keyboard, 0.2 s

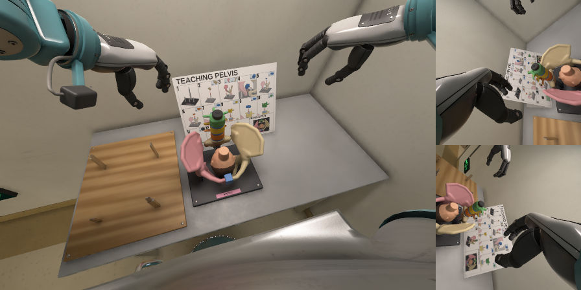R 223 195 332, -1 94 33, -87 -18 47, 46, tips 15 16 124, 24 77 125, 6 78 125. L -147 216 287, -10 97 22, -61 12 -78, 50, tips 15 -14 124, 24 -79 126, 6 -79 125. Base. Head -15 55. Camera 578, 0 82 57, 100 0 0

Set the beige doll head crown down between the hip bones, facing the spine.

L> a20 r12 w7 i1 e8
